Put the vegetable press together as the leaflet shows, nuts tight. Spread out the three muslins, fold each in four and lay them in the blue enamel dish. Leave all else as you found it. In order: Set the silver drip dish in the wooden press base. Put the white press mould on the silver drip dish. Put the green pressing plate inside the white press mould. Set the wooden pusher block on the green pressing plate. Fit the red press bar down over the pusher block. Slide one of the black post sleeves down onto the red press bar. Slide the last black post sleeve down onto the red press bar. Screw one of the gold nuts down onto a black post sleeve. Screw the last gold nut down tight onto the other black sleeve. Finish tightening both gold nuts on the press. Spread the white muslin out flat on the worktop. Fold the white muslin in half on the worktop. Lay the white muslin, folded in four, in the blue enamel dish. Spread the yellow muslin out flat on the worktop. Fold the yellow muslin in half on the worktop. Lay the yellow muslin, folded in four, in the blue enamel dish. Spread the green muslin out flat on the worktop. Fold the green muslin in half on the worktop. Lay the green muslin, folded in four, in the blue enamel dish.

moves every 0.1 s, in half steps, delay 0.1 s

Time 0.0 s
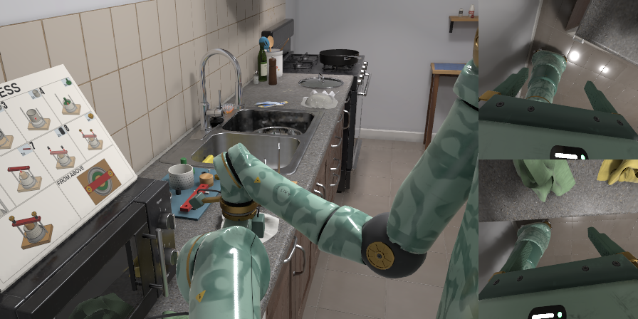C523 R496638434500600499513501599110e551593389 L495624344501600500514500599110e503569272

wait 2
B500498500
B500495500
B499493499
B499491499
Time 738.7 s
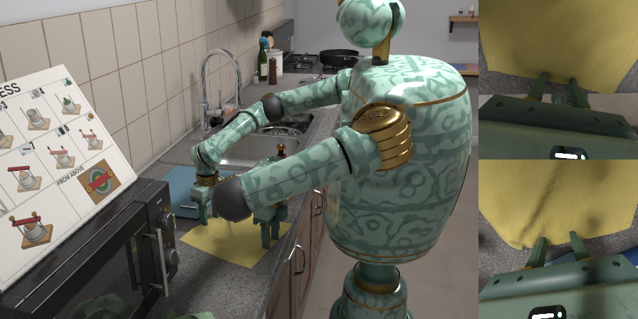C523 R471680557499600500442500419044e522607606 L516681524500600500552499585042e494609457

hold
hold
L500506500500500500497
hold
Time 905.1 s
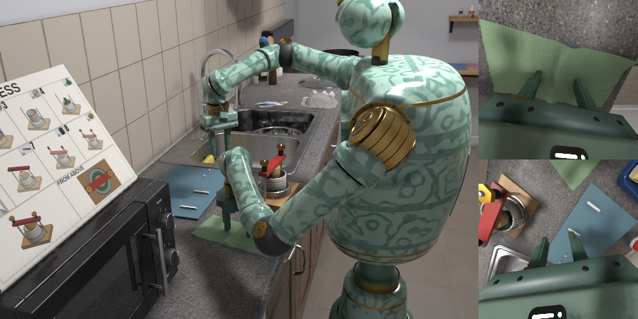C523 R480637589500600500411500454039e536569634 L493679537501600500586499449062e514639470

L500508500
L500508500
L500508500
hold
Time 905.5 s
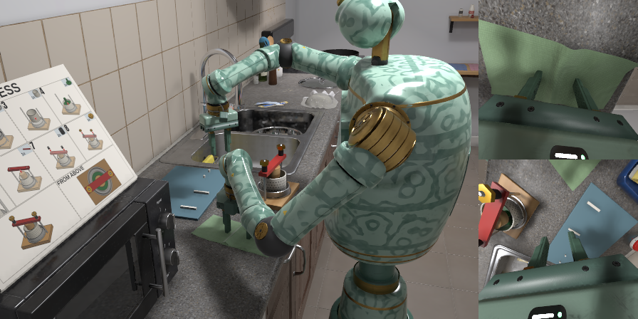C523 R480637589500600500411500454039e536569634 L493681537501600500586499449062e515640470

hold
hold
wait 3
L499508498500500500492
hold
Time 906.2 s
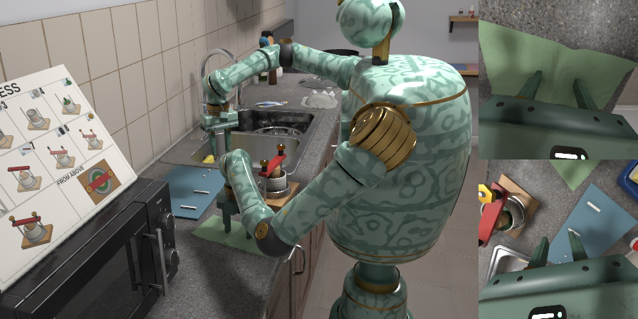C523 R480637589500600500411500454039e536569634 L493681537501600500586499449062e515640470

hold
hold
L502508499500500500497
hold
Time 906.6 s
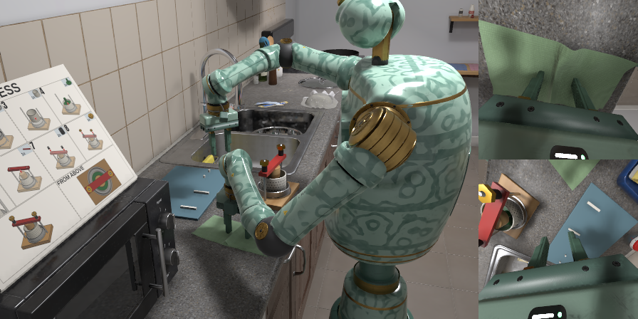C523 R480637589500600500411500454039e536569634 L493681537501600500586499449052e515640470

L501506498
hold
L502508499500500500495
hold
hold
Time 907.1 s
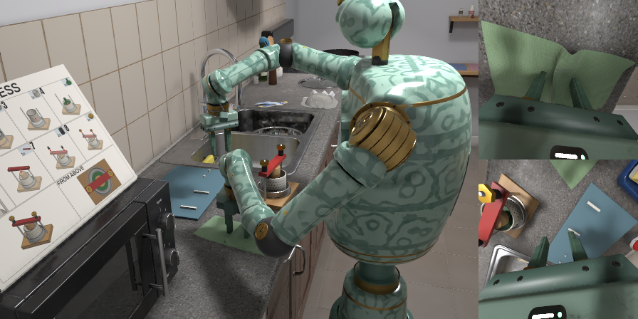C523 R480637589500600500411500454039e536569634 L493681537501600500586499449047e515640470

hold
L501506498498500501495
hold
hold
L499508498
